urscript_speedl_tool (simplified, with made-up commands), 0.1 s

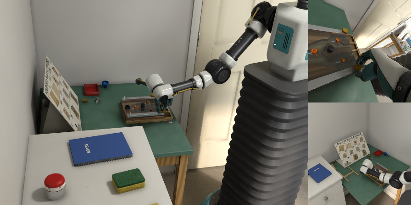R 89 914 1560, 1 100 0, 52 0 85, 18, tips 15 30 124, 24 64 125, 6 63 125, -10 43 56, -22 42 51. Base. Camera 978, 3 49 87, 100 -6 0

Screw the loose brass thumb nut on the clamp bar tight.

speedl(in_tool([0.000, 0.000, 0.000, -0.01, -0.01, -0.44]), a=5)
rq_move(243)
set_thumb([-0.030, -0.060, 0.020])
set_index([0.010, 0.051, 0.010])
set_middle([0.000, 0.030, 0.010])
set_ring([0.000, 0.000, 0.000])
set_little([0.000, 0.000, 0.000])
set_base([0.000, 0.000, 0.00])
